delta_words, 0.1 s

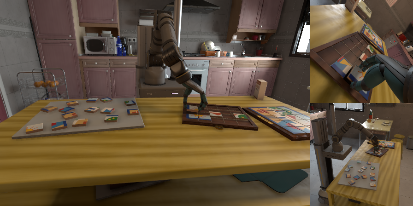R 157 235 626, -7 100 1, 98 7 -18, 41, tips 13 12 105, 18 65 105, 3 66 105. Base. Camera 1095, 1 33 94, 100 -2 0

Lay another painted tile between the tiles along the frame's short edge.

R down 3 tipaway 0 close 15t500505500i500497500m500499500 B500500500
